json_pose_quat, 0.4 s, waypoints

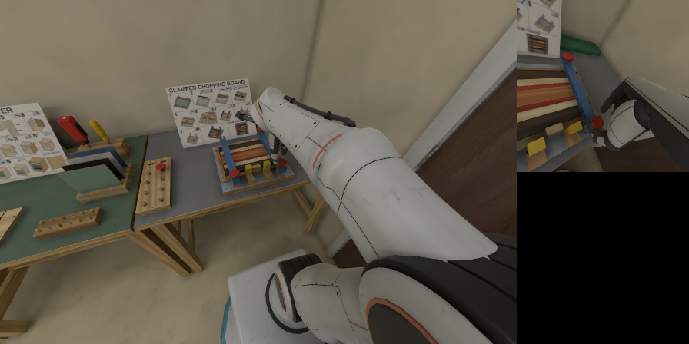R 478 -124 139, 1 -1 -100, 62 -78 1, 27, tips 21 33 176, 21 101 178, 9 62 105, -14 58 92, -31 55 82. Base. Head -19 47. Camera 16 130 595, 65 -22 -73, -33 -94 0
{"arm": {"position": [0.478, -0.124, 0.139], "rotation": [0.006, 0.945, 0.328, 0.003], "gripper": 0.027, "thumb": [0.021, 0.033, 0.176], "index": [0.021, 0.101, 0.178], "middle": [0.009, 0.062, 0.105], "ring": [-0.014, 0.058, 0.092], "little": [-0.031, 0.055, 0.082]}, "base": [0.000, 0.000, 0.000], "head": [-0.334, 0.817]}

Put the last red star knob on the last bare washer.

{"arm": {"position": [0.535, 0.020, 0.139], "rotation": [0.003, 0.848, 0.531, 0.003], "index": [0.021, 0.100, 0.178], "ring": [-0.014, 0.057, 0.093], "little": [-0.030, 0.056, 0.084]}}
